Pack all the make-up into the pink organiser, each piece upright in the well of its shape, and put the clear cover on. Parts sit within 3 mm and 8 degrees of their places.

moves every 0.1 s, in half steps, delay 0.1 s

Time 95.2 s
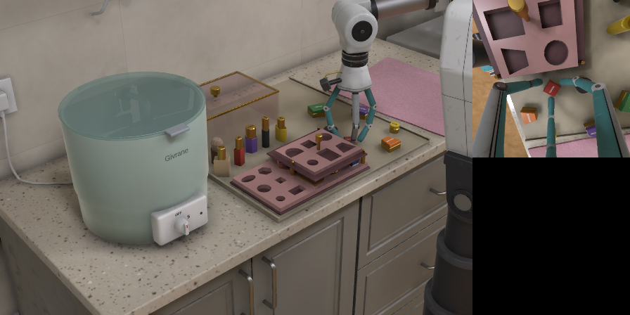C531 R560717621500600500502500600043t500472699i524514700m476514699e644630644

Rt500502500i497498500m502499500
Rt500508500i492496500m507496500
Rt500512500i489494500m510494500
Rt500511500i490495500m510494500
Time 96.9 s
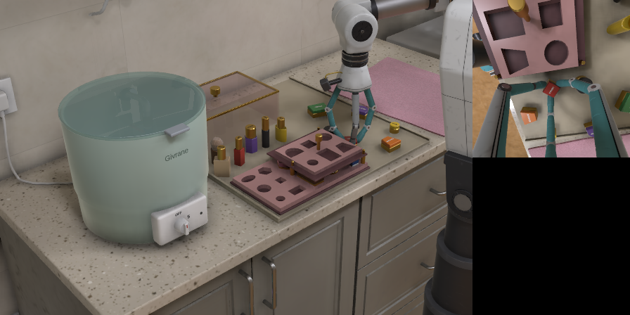C531 R560716621500600500502500600026t500482698i517509699m482509699e644629644

R500468496500504500500
R499468497500508500500t500509497i481492493m518493494
R499468497500512500500
R499468497500516500500
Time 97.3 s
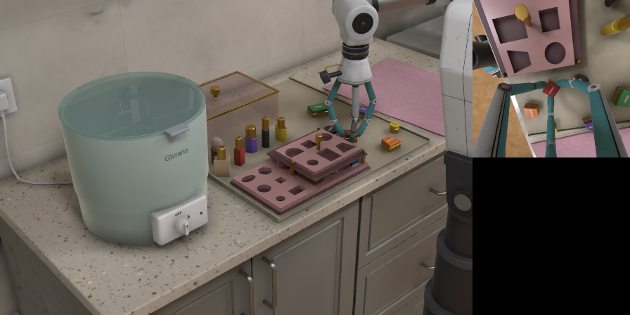C531 R560711621500600500505500600026t500483697i517509699m482509699e644628645

R498468496500518500500
R498470496500522500500
R498470496500526500500
R498470496500532500500
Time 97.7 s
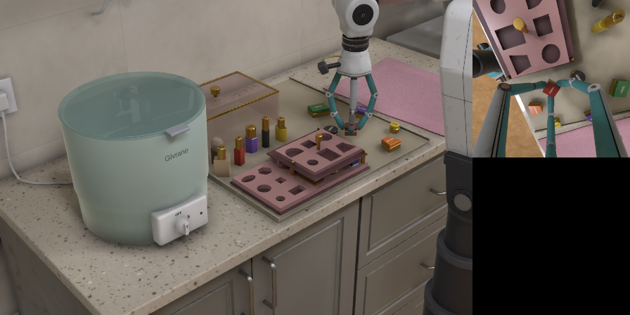C531 R559706620500600500517500599026t500483697i517509699m482510699e644626645

R496470495500536500500
R496470495499540497500
R494470494499542497500i480493493
R494470494500544500500
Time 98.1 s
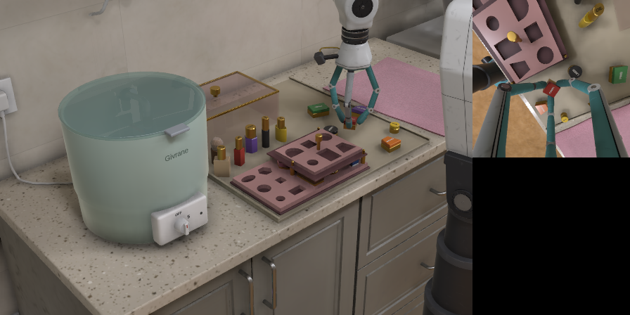C531 R559702620501600499537500593026t500483697i517509699m482510699e643626645

R493470493500546500500
R493470493500546500500
R491470492500548500500
R489472491501548498500
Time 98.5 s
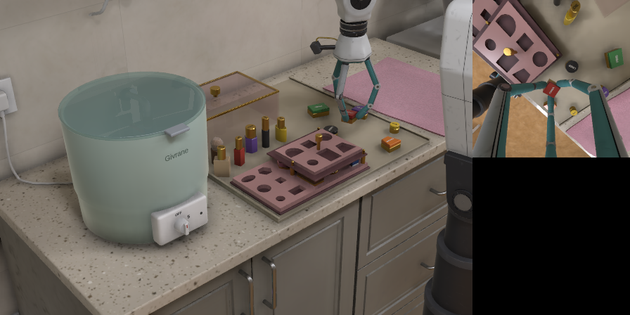C531 R558697620500600499560500580026t500483697i517510699m482510699e642625646

R489472491501548498500
R487472490501548498500
R487474490498548499500
R486474489500548500500
